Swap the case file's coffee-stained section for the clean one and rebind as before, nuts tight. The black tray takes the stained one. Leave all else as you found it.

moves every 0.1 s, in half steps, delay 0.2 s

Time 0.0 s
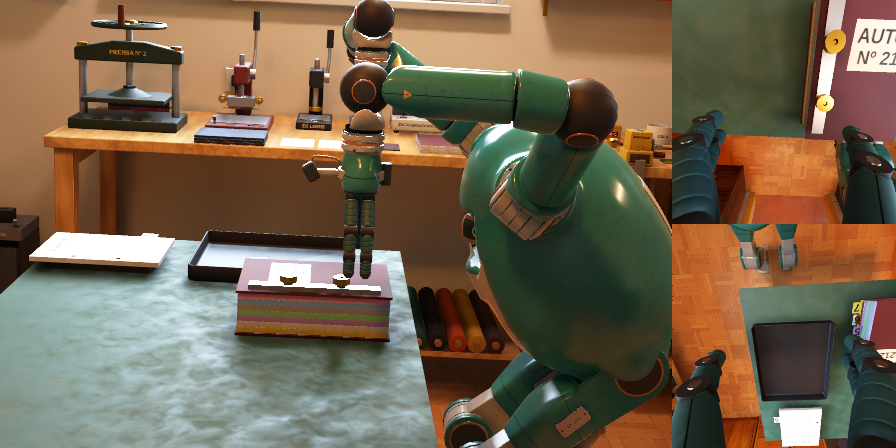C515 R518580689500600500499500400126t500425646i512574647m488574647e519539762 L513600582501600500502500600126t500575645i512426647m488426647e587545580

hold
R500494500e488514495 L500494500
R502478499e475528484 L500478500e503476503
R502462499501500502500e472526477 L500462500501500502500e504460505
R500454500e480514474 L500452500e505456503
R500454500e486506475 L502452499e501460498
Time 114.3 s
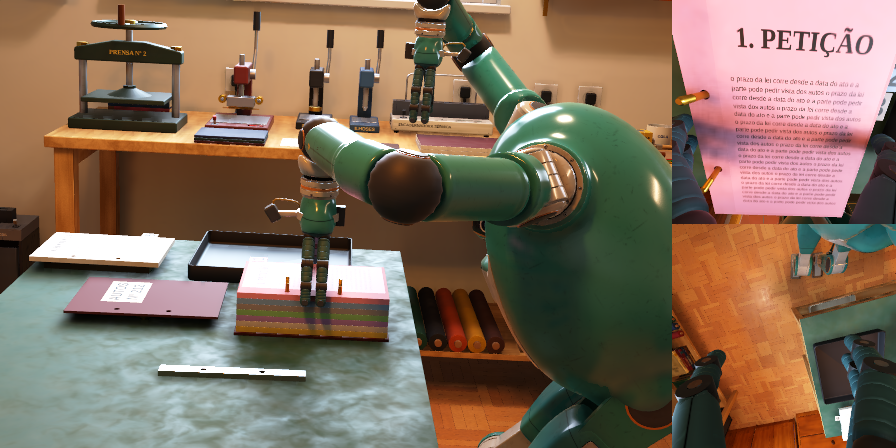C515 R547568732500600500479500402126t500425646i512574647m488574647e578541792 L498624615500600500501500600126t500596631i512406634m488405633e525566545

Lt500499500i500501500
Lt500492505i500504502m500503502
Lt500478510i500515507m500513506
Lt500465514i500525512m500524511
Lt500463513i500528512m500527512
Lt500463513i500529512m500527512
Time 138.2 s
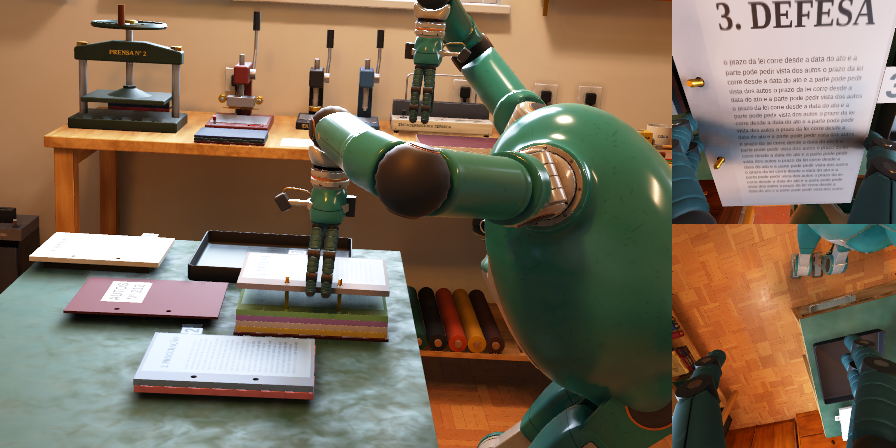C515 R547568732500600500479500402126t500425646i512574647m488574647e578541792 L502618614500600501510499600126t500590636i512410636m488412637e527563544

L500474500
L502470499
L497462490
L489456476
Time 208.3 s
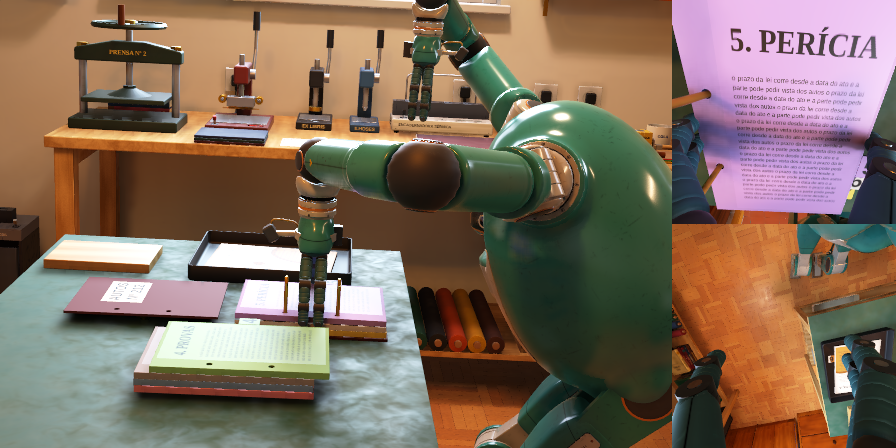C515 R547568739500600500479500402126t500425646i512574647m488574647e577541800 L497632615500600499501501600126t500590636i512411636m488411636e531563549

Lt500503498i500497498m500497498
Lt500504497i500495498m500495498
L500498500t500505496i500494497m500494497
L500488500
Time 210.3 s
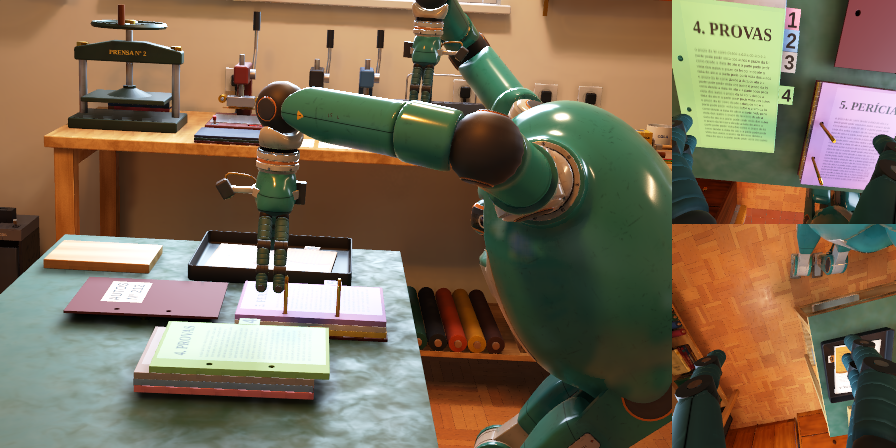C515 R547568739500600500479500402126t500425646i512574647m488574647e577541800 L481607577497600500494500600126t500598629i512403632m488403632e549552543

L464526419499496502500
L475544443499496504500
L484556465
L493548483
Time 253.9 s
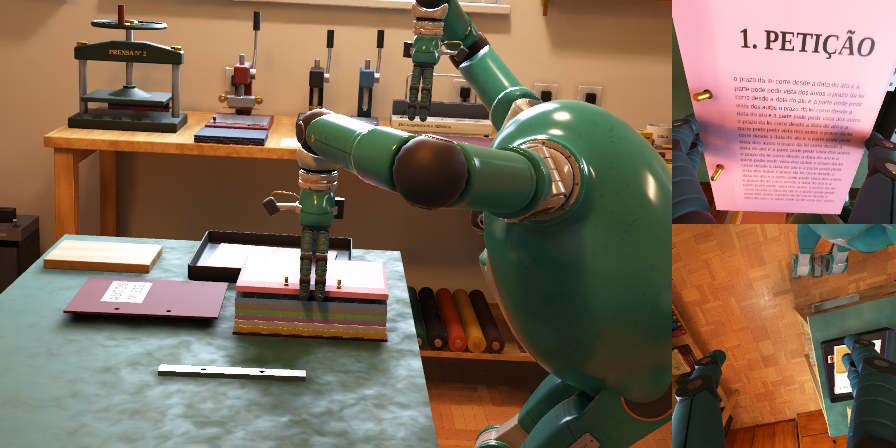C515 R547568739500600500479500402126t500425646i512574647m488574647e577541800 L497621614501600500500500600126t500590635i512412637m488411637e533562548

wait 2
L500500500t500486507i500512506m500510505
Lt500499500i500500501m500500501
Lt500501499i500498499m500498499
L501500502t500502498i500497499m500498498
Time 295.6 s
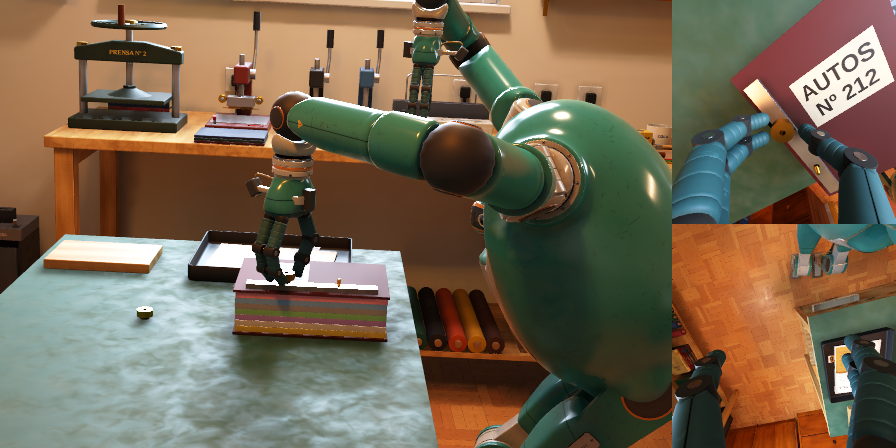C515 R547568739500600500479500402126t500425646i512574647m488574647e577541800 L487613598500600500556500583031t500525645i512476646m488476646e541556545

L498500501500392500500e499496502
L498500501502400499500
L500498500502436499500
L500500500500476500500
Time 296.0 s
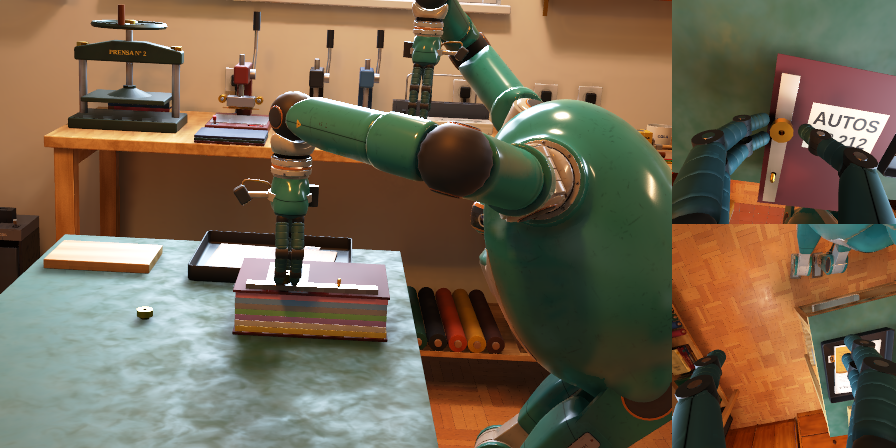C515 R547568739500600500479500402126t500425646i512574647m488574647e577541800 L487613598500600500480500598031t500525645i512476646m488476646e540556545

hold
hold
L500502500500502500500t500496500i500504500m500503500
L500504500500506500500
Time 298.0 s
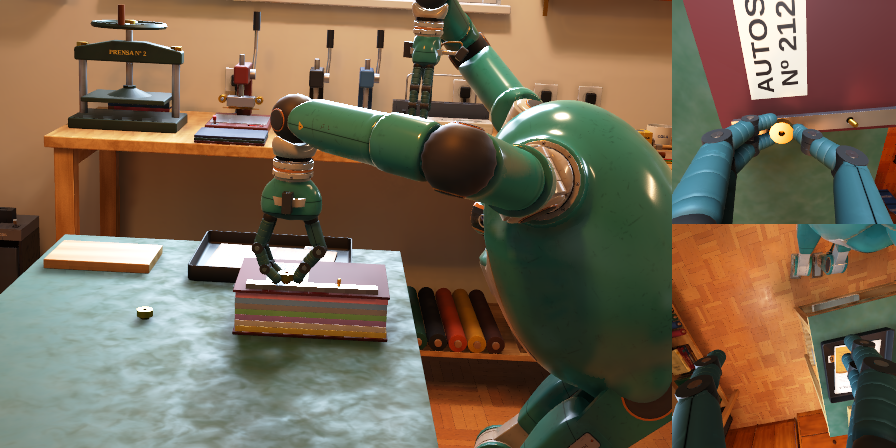C515 R547567739500600500479500402126t500425646i512574647m488574647e577541800 L488614598500600500597500475014t500516644i512485646m488484646e541557545

L496498501500610500500t500481491m500513495
L496498501498610501500i500513495
L496498501498610501500t500482492
L498498501498612501500i500512495m500512495
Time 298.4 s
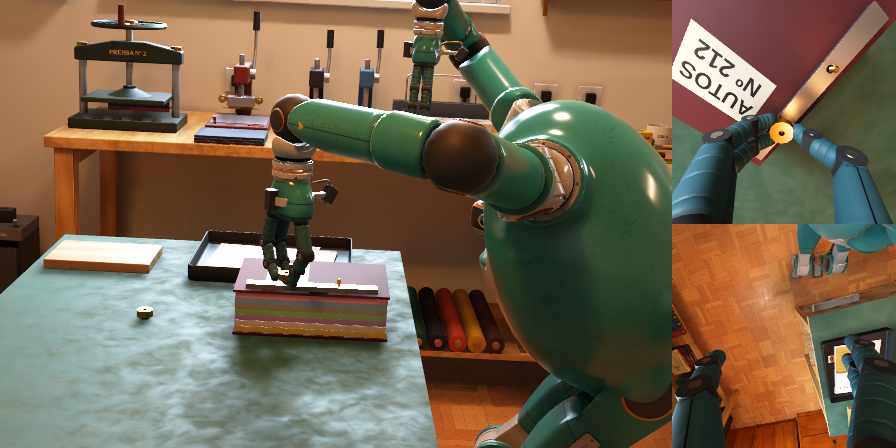C515 R547567739500600500479500402126t500425646i512574647m488574647e577541800 L487613597500600500548500412014t500516645i512485646m488484646e542556545

L498498501498612501500
L496498501498610501500
L497498503498610501500t500488495i500508497m500508497
L499498502498610501500
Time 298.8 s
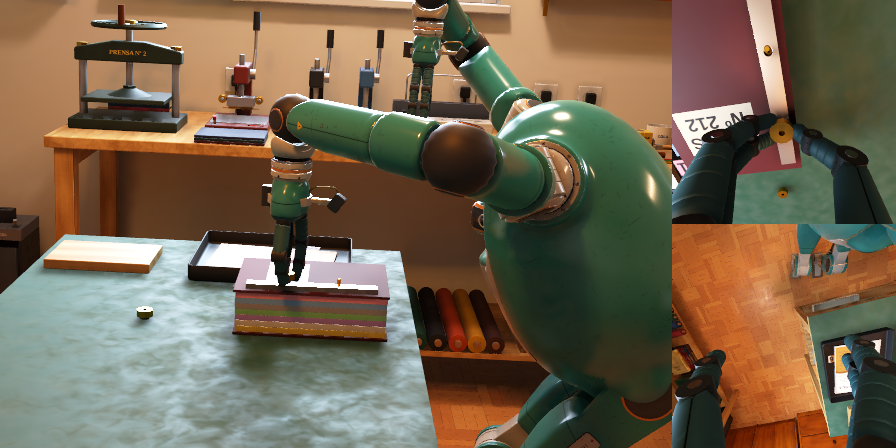C515 R547568739500600500479500402126t500425646i512574647m488574647e577541800 L487614597500600500469500405014t500516645i512485646m488484646e541556545

L499498502498610501500t500486494i500510497m500509497
L499498502500612500500t500487495i500509497m500509497
L499498502500610500500
L501498502498610501500e499496502
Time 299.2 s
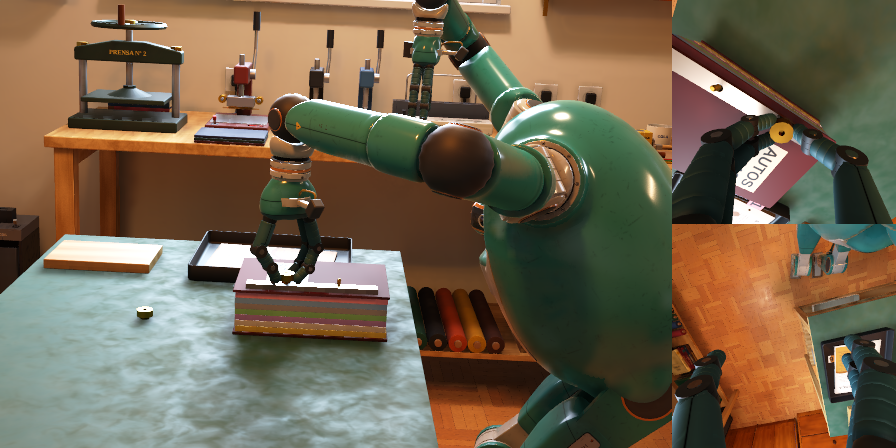C515 R547568739500600500479500402126t500425646i512574647m488574647e577541800 L487614597500600500409500458015t500516645i512484646m488484646e541557545

L501498502498610501500
L501498502498604501500
L501498502500566500500t500488495i500508497m500508497
L500498500500524500500
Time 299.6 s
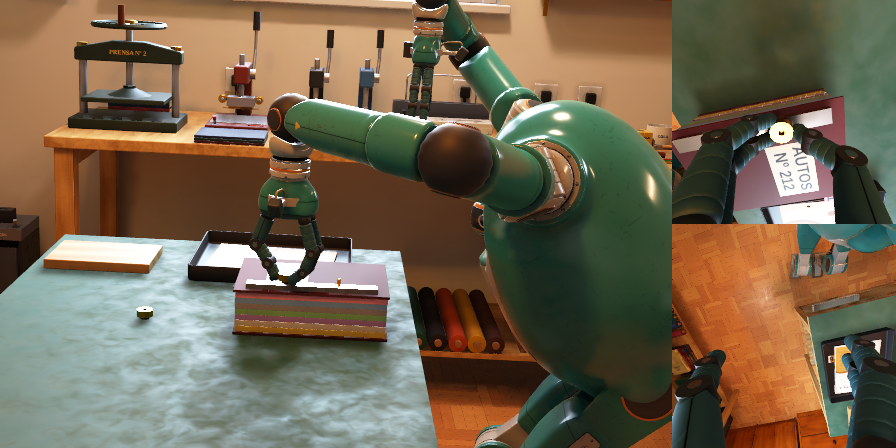C515 R547568739500600500479500402126t500425646i512574647m488574647e577541800 L487613598500600500407500537015t500516645i512484646m488484646e540557545

Lt500489495
hold
Lt500489496i500508498
hold
Lt500494498i500504499m500504499
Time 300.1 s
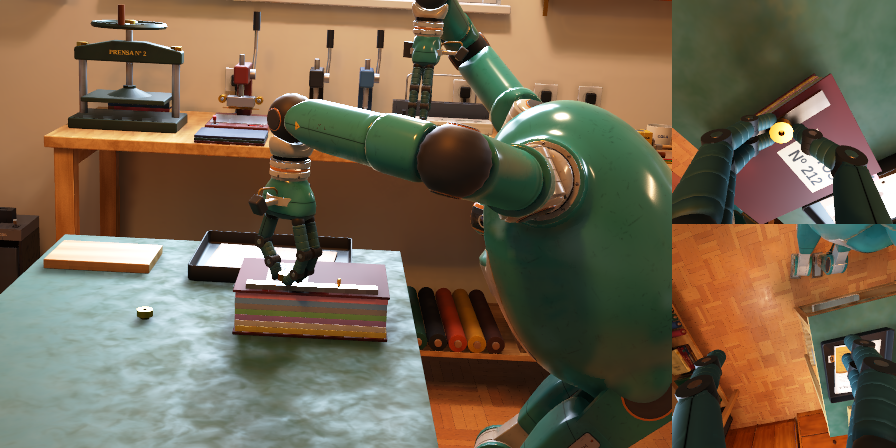C515 R547568739500600500479500402126t500425646i512574647m488574647e577541800 L487613598500600500422500562015t500516645i512484646m488483646e540557545

L500498500500498500500t500500499i500500499m500501500
L500498500500488500500t500501500i500498500m500498500
L500498500500474500500t500502500i500497500m500497500
L500498500500450500500t500503500i500496500m500496500
L499498498500418500500t500506500i500495500m500495500
L499500498502398499500i500495500m500497500
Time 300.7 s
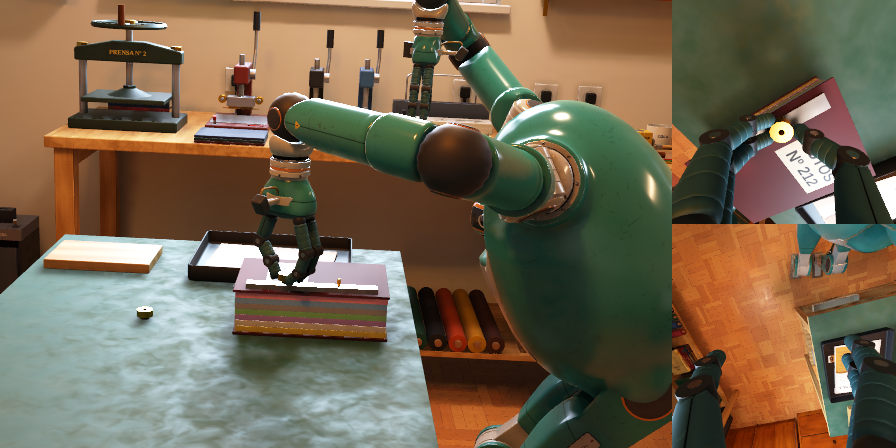C515 R547568739500600500479500402126t500425646i512574647m488574647e577541800 L487613598500600500416500554019t500518645i512482646m488481646e540557545

L499500498502392499500t500504500i500497500m500498500
L501500498500390500500
L501500498500390500500
L501500498502390499500
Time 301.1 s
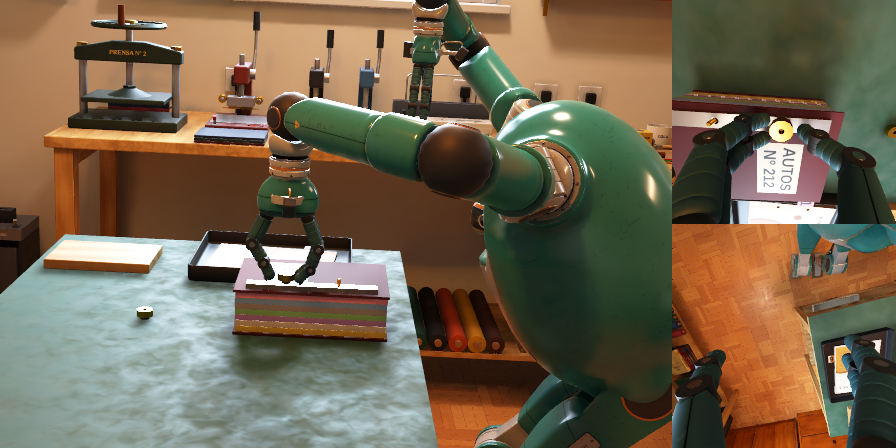C515 R547568739500600500479500402126t500425646i512574647m488574647e577541800 L486613598500600500401500489030t500524645i512477646m488477646e540557545

L502498499502390501500
L502498499500388500500
L502500499500388500500
L502502499502390499500
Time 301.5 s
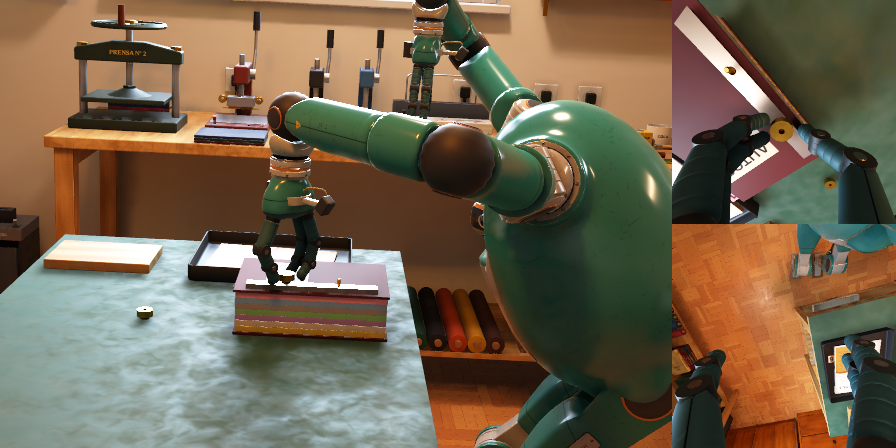C515 R547568739500600500479500402126t500425646i512574647m488574647e577541800 L487613597500600500440500420031t500524645i512476646m488477646e541557545

L502500499502390499500
L502500499502390499500e502492501
L501500502502390499500
L501498502500390500500
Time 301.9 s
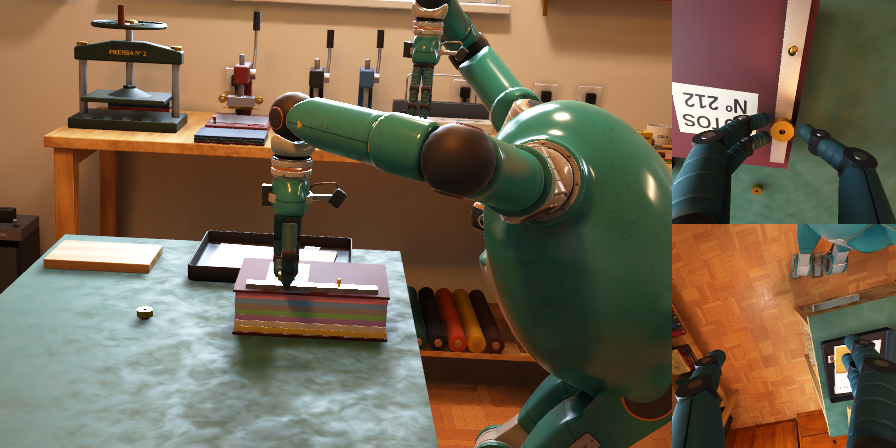C515 R547568739500600500479500402126t500425646i512574647m488574647e577541800 L487613597500600500517500402031t500524645i512476646m488477646e541557545

L502502501500390500500
L501500502502390501500
L501500502502390501500
L501500502502390499500
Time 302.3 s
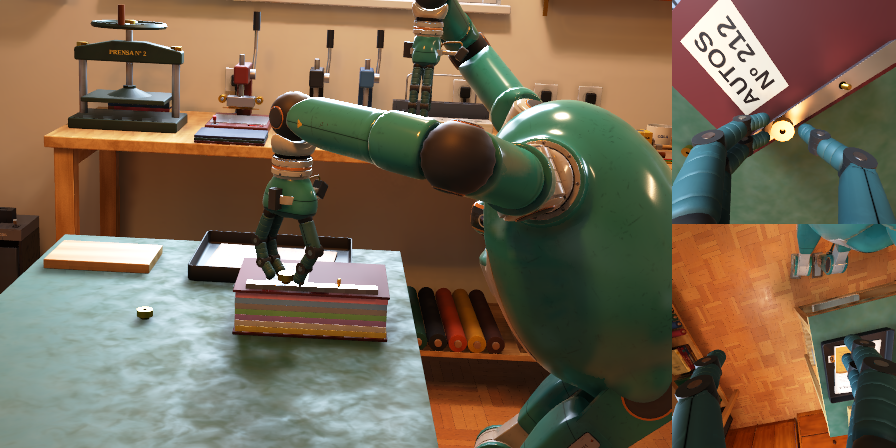C515 R547568739500600500479500402126t500425646i512574647m488574647e577541800 L488613597500600500584500445031t500524645i512476646m488477646e541556545

L501500502502390499500
L499500502500390500500
L499500502500388500500
L499500502502388499500
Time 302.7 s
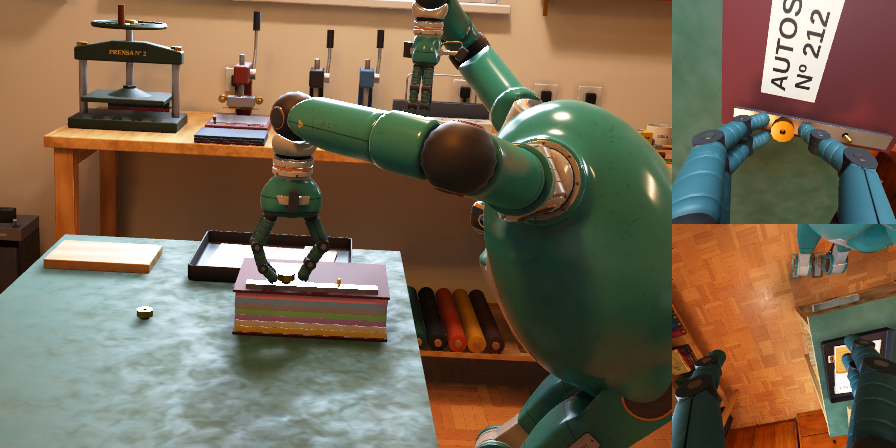C515 R547568739500600500479500402126t500425646i512574647m488574647e577541800 L488613598500600500597500523031t500524645i512476646m488477646e541556545

L498500501502390499500
L498500501502390499500
L498500501500390500500
L500500500500390500500
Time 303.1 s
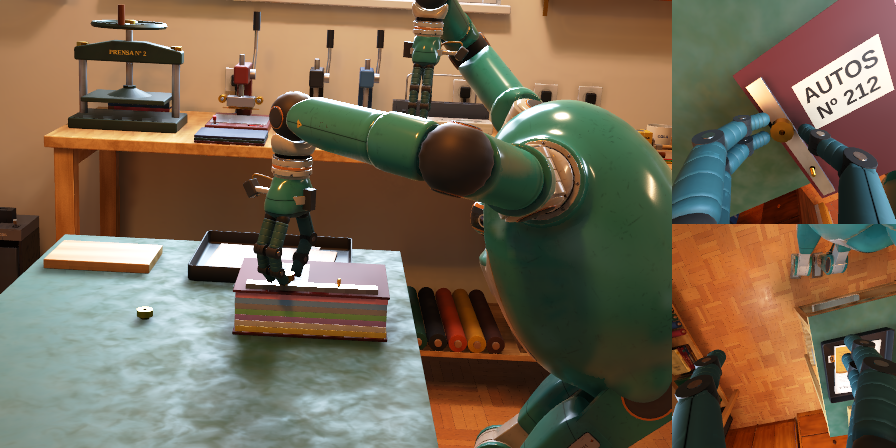C515 R547568739500600500479500402126t500425646i512574647m488574647e577541800 L487613598500600500549500587031t500524645i512476646m488477646e540557545

L499500498502390499500e502492501
L498500499502414499500
L498498501500458500500
hold
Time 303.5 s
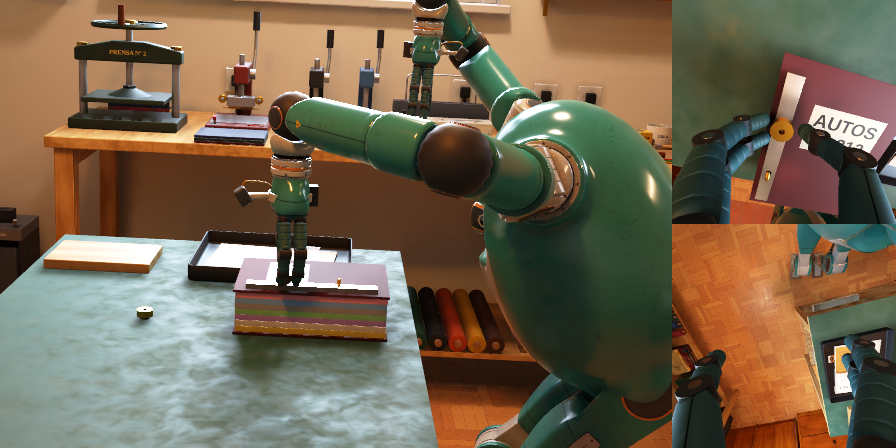C515 R547568739500600500479500402126t500425646i512574647m488574647e577541800 L487613598500600500471500596031t500524645i512476646m488477646e540556545

hold
L500502500501502502500t500496500i500504500m500504500
L500504500501506502500t500495500m500505500
L500504500500518500500i500504500
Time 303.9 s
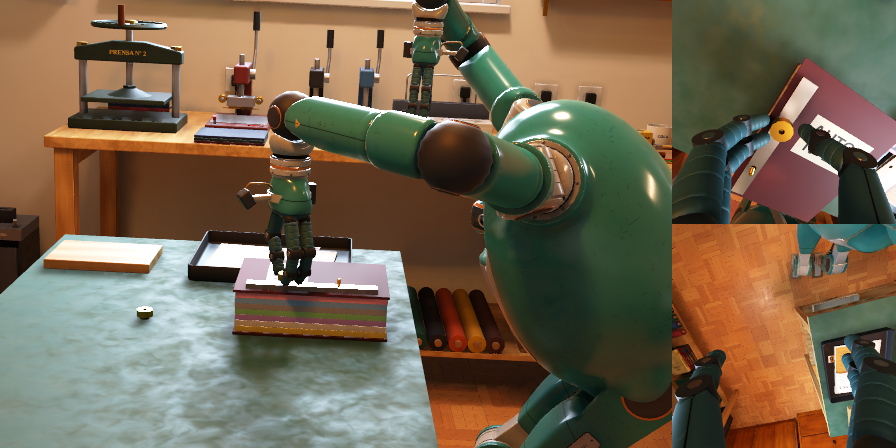C515 R547568739500600500479500402126t500425646i512574647m488574647e577541800 L487613598500600500453500588031t500524645i512476646m488477646e540556546

L500502500500536500500t500495500i500504500m500505500
L500500500498566501500t500496500i500504500m500504500
L502500499498594501500i500504500m500499500
L502500499498608501500t500494498i500504499m500505498
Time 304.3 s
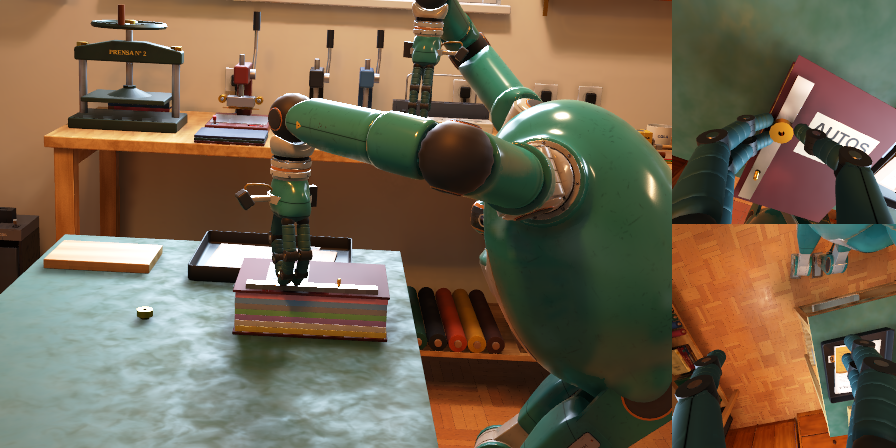C515 R547568739500600500479500402126t500425646i512574647m488574647e577541800 L487613598500600500466499594021t500519645i512481646m488482647e540556545

L502500499498610501500t500487495i500508497m500510496
L502500499498610501500t500486493i500509496m500512495
L499498498499610498500t500486494i500510497m500512496
L499498498499610498500t500487495i500509497
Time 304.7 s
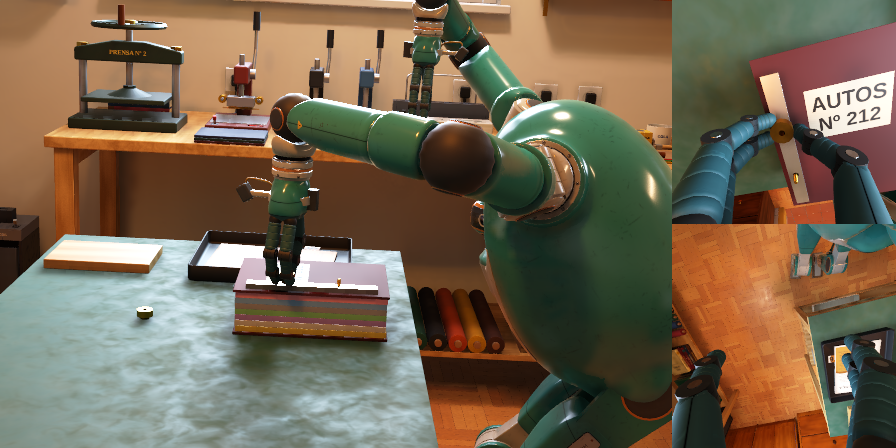C515 R547568739500600500479500402126t500425646i512574647m488574647e577541800 L487613598500600500539500592016t500517645i512484646m488483646e541556545

L499498498498610501500t500485494i500510497m500513496
L499498498499610502500t500483493i500511496m500514495
L499498498500610500500t500486494i500508497m500511496
L499498498500612500500t500485494i500509497m500512496
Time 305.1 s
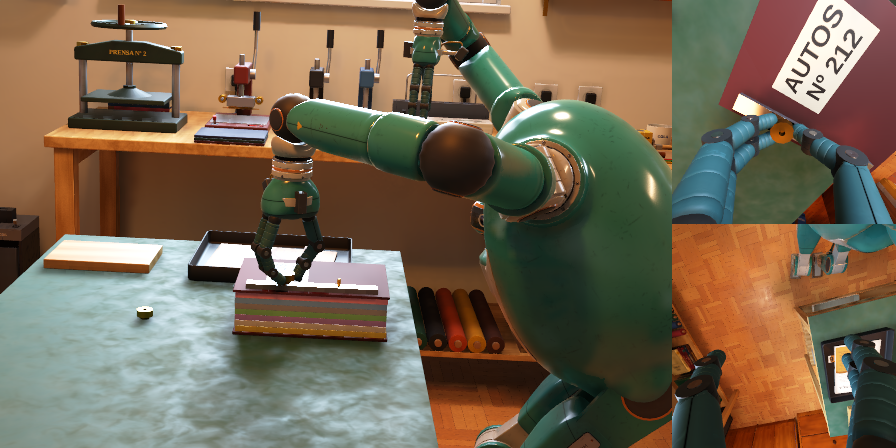C515 R547568739500600500479500402126t500425646i512574647m488574647e577541800 L488613598500600500594500535015t500516645i512485646m488484646e541557545

L498498499498610501500t500487495i500507498m500510497
L498498499498610501500t500488495i500506498m500509497
L498498499498610501500t500487494i500507497m500510496
L498498499498610501500t500486494i500508497m500511496e501494502
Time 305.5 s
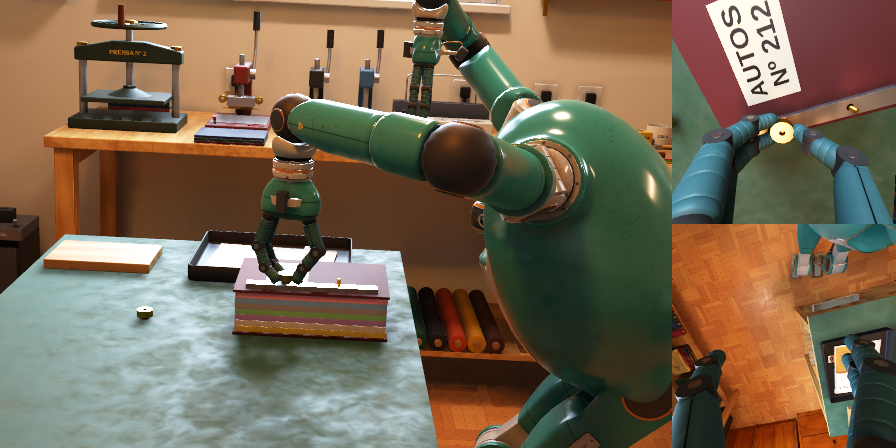C515 R547568739500600500479500402126t500425646i512574647m488574647e577541800 L488613598500600500590500456015t500516645i512485646m488484646e541557545

L496498499498612501500
L496498501500612500500
L496498501500610500500
L496498501498610501500
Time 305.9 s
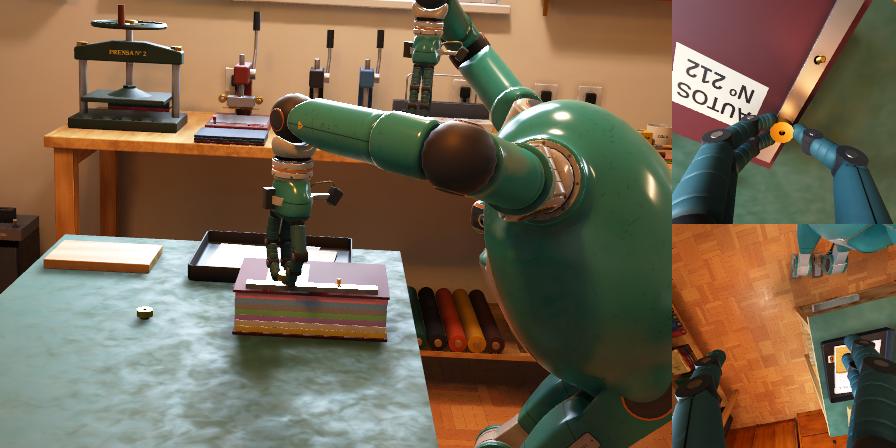C515 R547568739500600500479500402126t500425646i512574647m488574647e577541800 L487613597500600500529500404015t500516645i512485646m488484646e541556545

L496498501498610501500
L497498503498610501500
L497498503498610501500
L499498502498610501500
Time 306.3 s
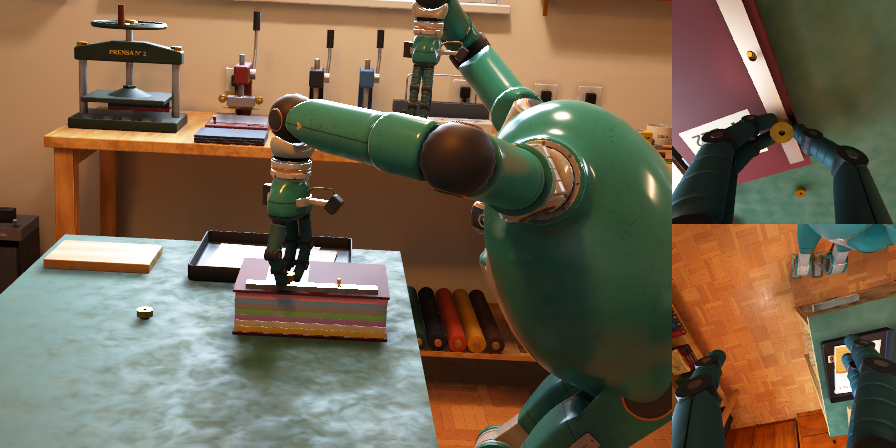C515 R547568739500600500479500402126t500425646i512574647m488574647e577541800 L487613597500600500451500413015t500516645i512484646m488484646e541557545

L499498502500610500500
L499498502500612500500t500489496i500507498m500509497
L499498502498612501500t500491496i500505498m500507497
L499498502498610501500e499496502
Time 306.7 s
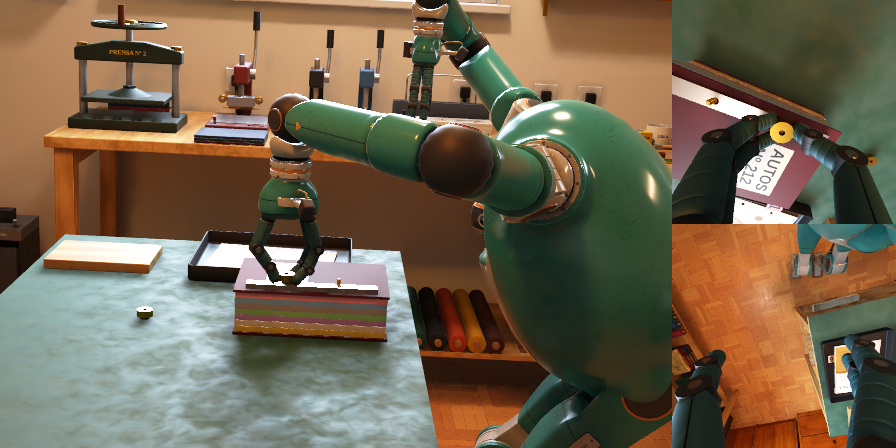C515 R547568739500600500479500402126t500425646i512574647m488574647e577541800 L487614598500600500403500476015t500516645i512484646m488484646e540557545

L501498502498602501500t500491497m500508497
L501498502500566500500t500490497i500506498m500509497
Lt500489496i500508498m500510497
hold
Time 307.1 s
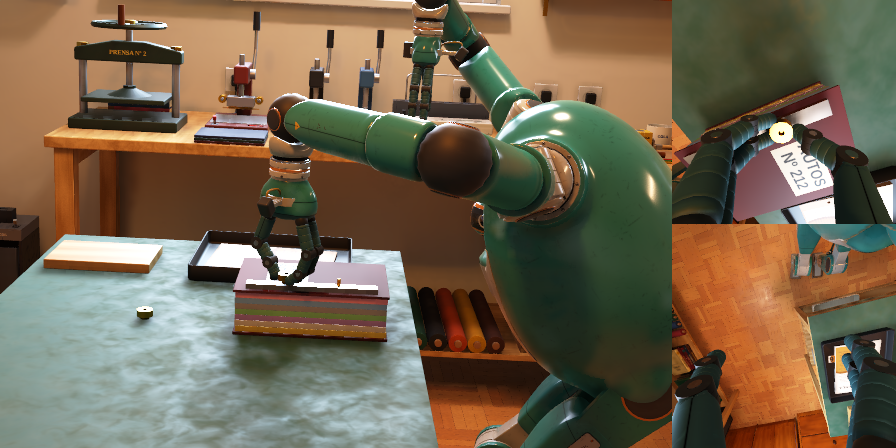C515 R547568739500600500479500402126t500425646i512574647m488574647e577541800 L487613598500600500415500553016t500516645i512484646m488483646e540557545

Lt500490496i500507498
Lt500493497i500505498m500507498
L500498500500498500500t500498499i500502499m500502499
L500498500500494500500t500501500i500499500m500499500
L500498500500482500500t500502500i500498500m500498500
